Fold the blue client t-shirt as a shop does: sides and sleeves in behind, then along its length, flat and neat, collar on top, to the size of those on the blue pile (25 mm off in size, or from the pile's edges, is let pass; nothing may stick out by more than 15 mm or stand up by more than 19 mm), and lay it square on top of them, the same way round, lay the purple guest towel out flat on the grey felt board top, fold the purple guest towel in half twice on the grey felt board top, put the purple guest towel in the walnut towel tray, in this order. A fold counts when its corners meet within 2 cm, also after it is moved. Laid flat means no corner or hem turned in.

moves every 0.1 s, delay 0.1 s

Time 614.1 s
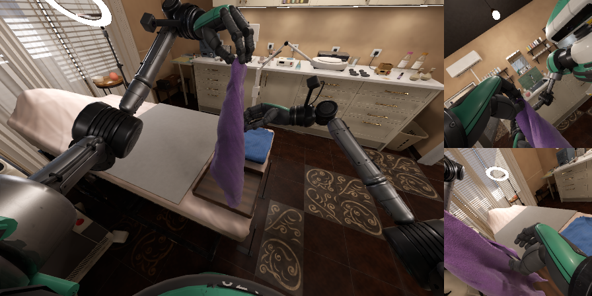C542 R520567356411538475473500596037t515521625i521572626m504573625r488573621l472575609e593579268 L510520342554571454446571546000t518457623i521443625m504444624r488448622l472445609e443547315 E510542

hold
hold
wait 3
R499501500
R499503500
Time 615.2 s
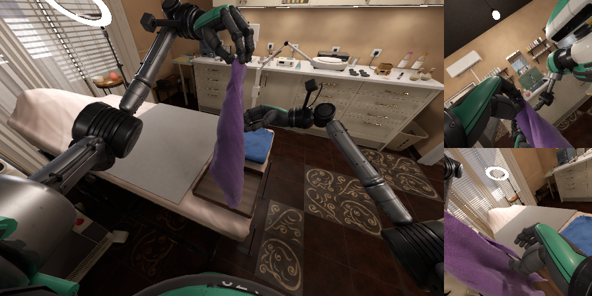C542 R520569356411538475473500596037t515521625i521572626m504573625r488573621l472575609e592580268 L510520342554571454446571546000t518457623i521443625m504444624r488448622l472445609e443547315 E510542

R500503509
R501501511
R500499510
R499499508
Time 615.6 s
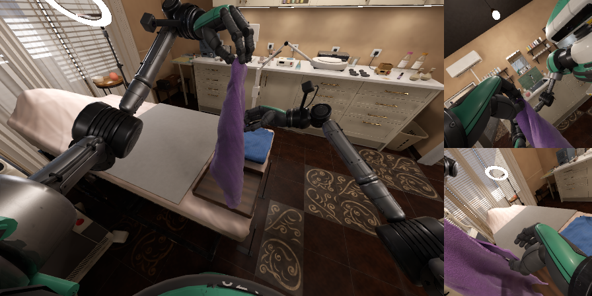C542 R520570360411538475473500596037t515521625i521572626m504573625r488573621l472575609e590580270 L510520342554571454446571546000t518457623i521443625m504444624r488448622l472445609e443547315 E510542

R499499506
R499499505
hold
hold
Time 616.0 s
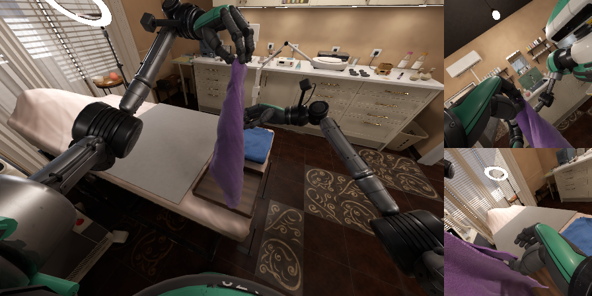C542 R520570363411538475473500596037t515521625i521572626m504573625r488573621l472575609e589578272 L510520342554571454446571546000t518457623i521443625m504444624r488448622l472445609e443547315 E510542

hold
hold
hold
hold
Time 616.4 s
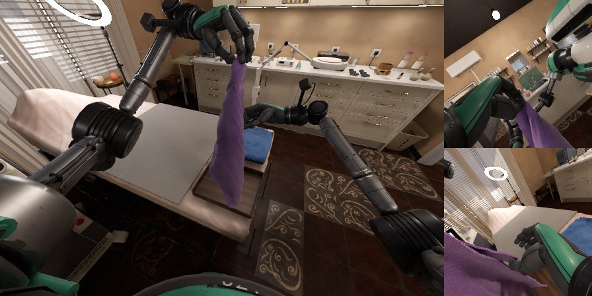C542 R519570363411538475473500596037t515521625i521572626m504573625r488573621l472575609e589578273 L510520342554571454446571546000t518457623i521443625m504444624r488448622l472445609e443547315 E510542

hold
hold
hold
hold
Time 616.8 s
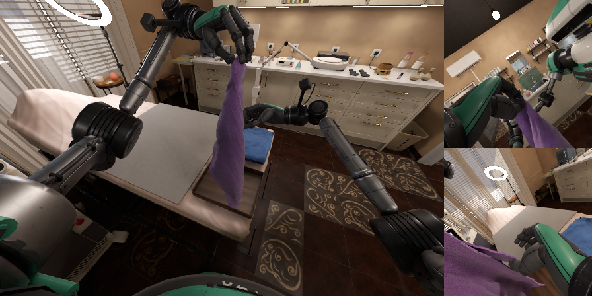C542 R519570363411538475473500596037t515521625i521572626m504573625r488573621l472575609e589578272 L510520342554571454446571546000t518457623i521443625m504444624r488448622l472445609e443547315 E510542

hold
hold
R501500499
R505499499 L500497500500499500500
R510499498t500499500i500501500m500501500r500501500l500501500 L500495500500498500500
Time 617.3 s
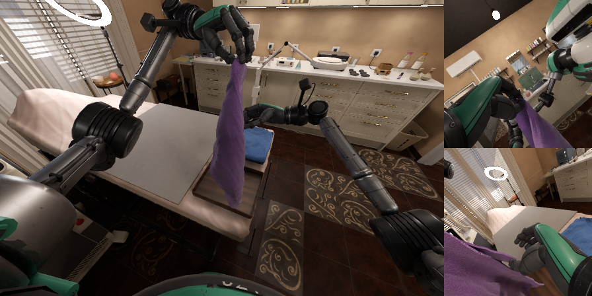C542 R520570363411538475473500596037t515521625i521572626m504573625r488573621l472575609e589578272 L510520342554571454446571546000t518457623i521443625m504444624r488448622l472445609e443547315 E510542

R517498496 L500492501500497500500
R522498494i500502500r500502500l500502500 L499491502500497500500
R528498494t500499500m500501500e514497491 L499491503500497500500
R531500493e516497489 L499491504500496500500
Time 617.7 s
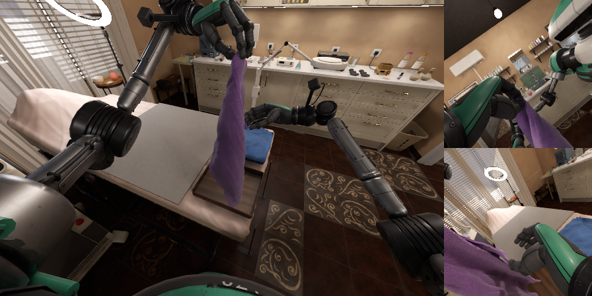C542 R526570361411538475473500596038t515520625i521574626m504574625r488574621l472576609e592578270 L510517342555571456445571544000t518457623i521443625m504444624r488448622l472445609e442546315 E510542

R533500491500503499500 L497492505500494500500
R532501489501505497500 L496493506500493500500e489498499
R531503486501506496500 L493493506500493500500
R530504485501507496500 L492494506500493500500
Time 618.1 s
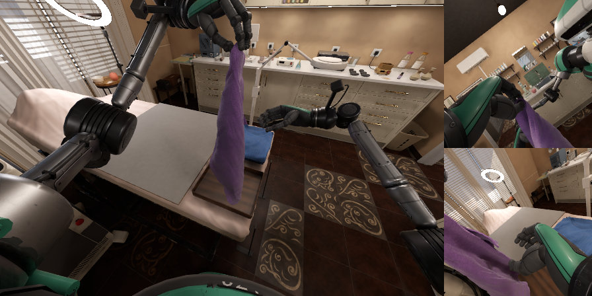C542 R539570358411540479477500597040t515520625i521574626m504574625r488575621l472577609e599578264 L509514345558571460441571540000t518457623i521443625m504444624r488448622l472445609e439544315 E510542

R529505483500507497500 L491495507500493499500
R529505483500506497500 L491496508500494500500
R526506485500505497500 L491496507500495500500
R522506487501504497500 L492496506500495500500
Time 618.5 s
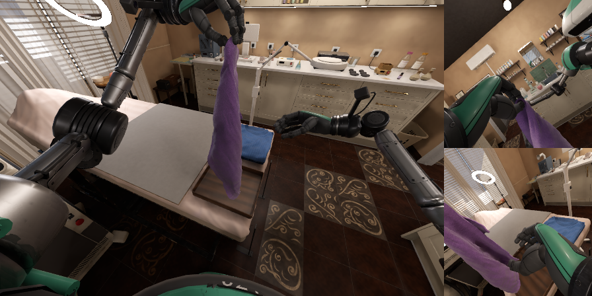C542 R552572352411544488487500599040t515520625i521574626m504574625r488575621l472577609e607578253 L505512348562571466438571534000t518457623i521443625m504444624r488448622l472445609e436544315 E510542

R516504490 L494497505500496500500
R512502493500502499500 L496498504
R506501496 L498499502500499500500
hold
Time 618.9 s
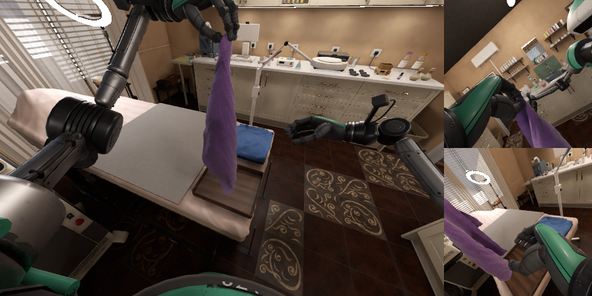C542 R559574348412547493492499600040t515520625i521574626m504574625r488575621l472577609e611578246 L503511351564571469436571531000t518457623i521443625m504444624r488448622l472445609e434543314 E510542

hold
hold
hold
hold
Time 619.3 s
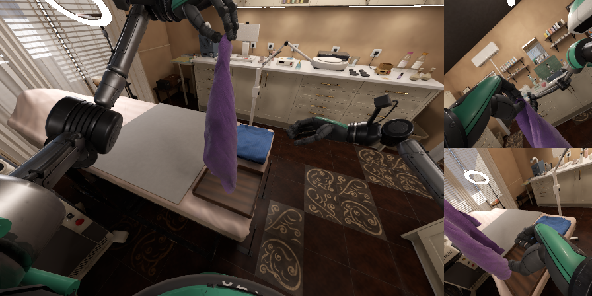C542 R560575347412547493492500600040t515520625i521574626m504574625r488575621l472577609e611577245 L503511351564571469436571530000t518457623i521443625m504444624r488448622l472445609e433543314 E510542

hold
hold
B500501499
B500503499
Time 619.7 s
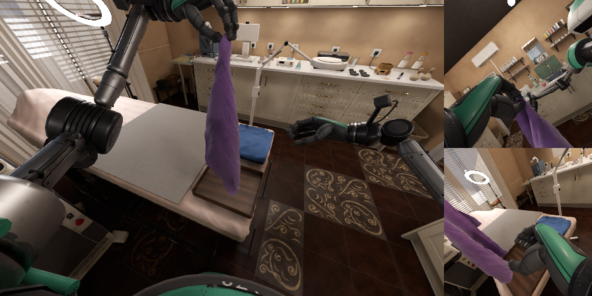C542 R560575347412547493492500600040t515520625i521574626m504574625r488575621l472577609e611577245 L503511351564571469436571530000t518457623i521443625m504444624r488448622l472445609e433543314 E510542

B500504499
B500505498
B500506498
B500508497
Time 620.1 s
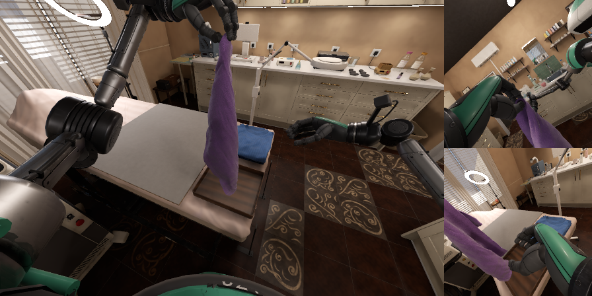C542 R560574347412547493492500600040t515520625i521574626m504574625r488575621l472577609e611577245 L503511351564571469436571530000t518457623i521443625m504444624r488448622l472445609e433543314 E510542

B500509497
B501509497
B501510497
B500510497
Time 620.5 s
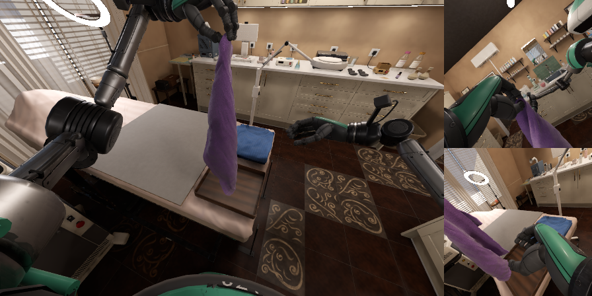C542 R560574347412547493492500600040t515520625i521574626m504574625r488575621l472577609e611577245 L503511351564571469436571530000t518457623i521443625m504444624r488448622l472445609e433543314 E510542

B500511496
B500511496
B501511496
B500511497
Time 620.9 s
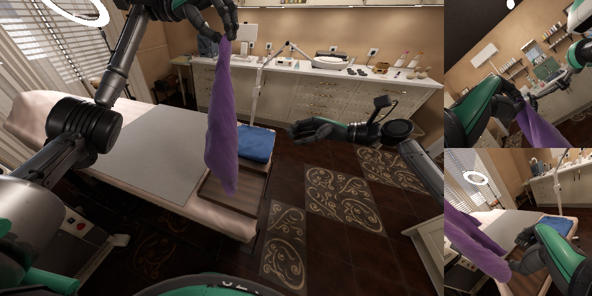C542 R560574347412547493492500600040t515520625i521574626m504574625r488575621l472577609e611577245 L503511351564571469436571530000t518457623i521443625m504444624r488448622l472445609e433543314 E510542

B500511497
B500510496
B501510496
B501509497
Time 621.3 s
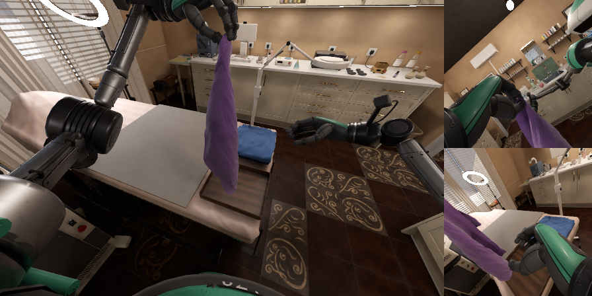C542 R560574347412547493492500600040t515520625i521574626m504574625r488575621l472577609e611577245 L503511351564571469436571530000t518457623i521443625m504444624r488448622l472445609e434543314 E510542

B500509498
B500507498
B500507497
B500506498
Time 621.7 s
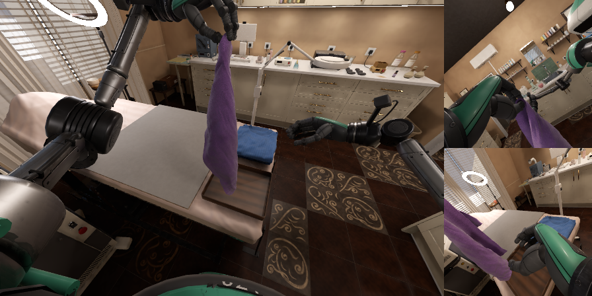C542 R560575347412547493492500600040t515520625i521574626m504574625r488575621l472577609e611577245 L503511351564571469436571530000t518457623i521443625m504444624r488448622l472445609e434543314 E510542

B500505498
hold
B500502499
hold
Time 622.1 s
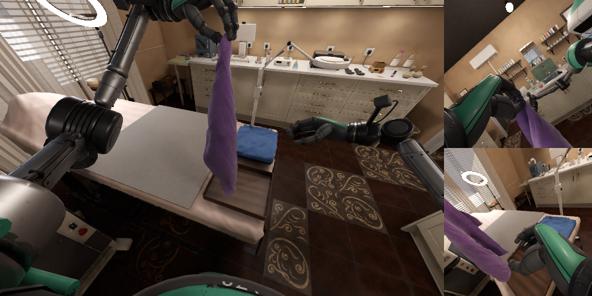C542 R560574347412547493492500600040t515520625i521574626m504574625r488575621l472577609e612577245 L503511351564571469436571530000t518457623i521443625m504444624r488448622l472445609e434543314 E510542

hold
hold
hold
hold
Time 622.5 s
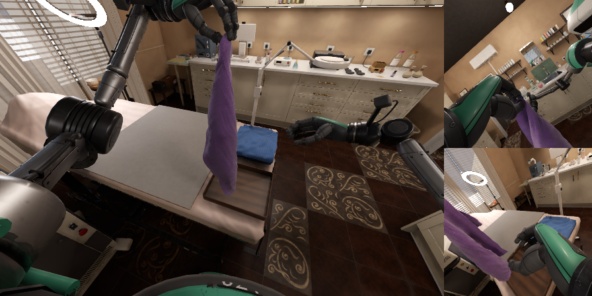C542 R560574347412547493492500600040t515520625i521574626m504574625r488575621l472577609e611577245 L503511351564571469436571530000t518457623i521443625m504444624r488448622l472445609e434543314 E510542

hold
hold
hold
hold
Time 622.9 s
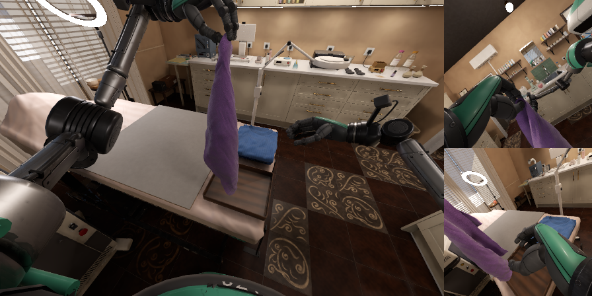C542 R560575347412547493492500600040t515520625i521574626m504574625r488575621l472577609e611577245 L503511351564571469436571530000t518457623i521443625m504444624r488448622l472445609e433543314 E510542

hold
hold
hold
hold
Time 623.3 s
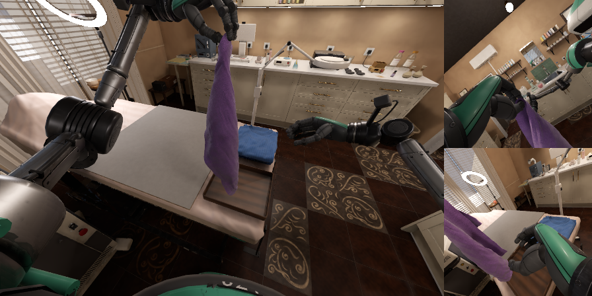C542 R560574347412547493492500600040t515520625i521574626m504574625r488575621l472577609e611577245 L503511351564571469436571530000t518457623i521443625m504444624r488448622l472445609e433543314 E510542

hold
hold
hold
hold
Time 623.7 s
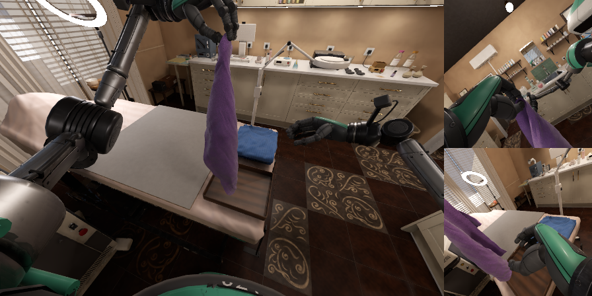C542 R560574347412547493492500600040t515520625i521574626m504574625r488575621l472577609e611577245 L503511351564571469436571530000t518457623i521443625m504444624r488448622l472445609e433543314 E510542

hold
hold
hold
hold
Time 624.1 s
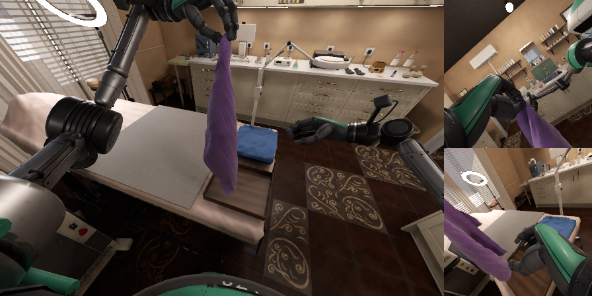C542 R560574347412547493492500600040t515520625i521574626m504574625r488575621l472577609e611577245 L503511351564571469436571530000t518457623i521443625m504444624r488448622l472445609e433543314 E510542

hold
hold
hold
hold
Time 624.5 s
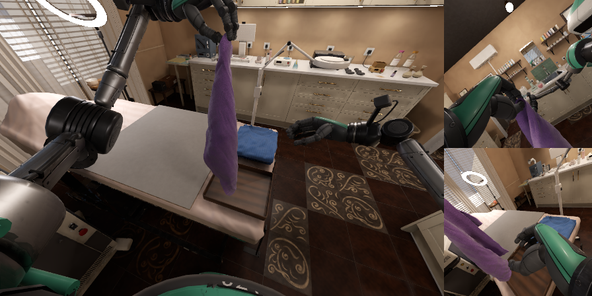C542 R560574347412547493492500600040t515520625i521574626m504574625r488575621l472577609e611577245 L503511351564571469436571530000t518457623i521443625m504444624r488448622l472445609e433543314 E510542

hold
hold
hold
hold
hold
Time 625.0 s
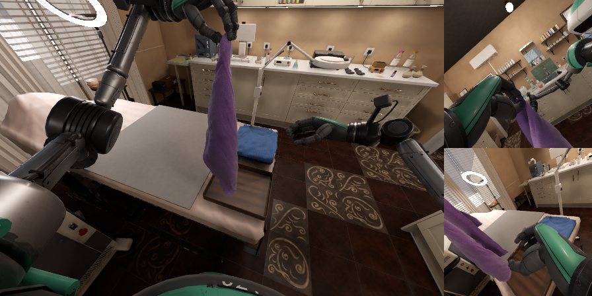C542 R560574347412547493492500600040t515520625i521574626m504574625r488575621l472577609e611577245 L503511351564571469436571530000t518457623i521443625m504444624r488448622l472445609e433543314 E510542

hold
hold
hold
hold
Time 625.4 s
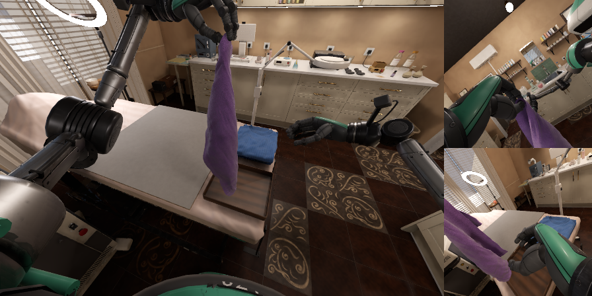C542 R560574347412547493492500600040t515520625i521574626m504574625r488575621l472577609e611577245 L503511351564571469436571530000t518457623i521443625m504444624r488448622l472445609e433543314 E510542

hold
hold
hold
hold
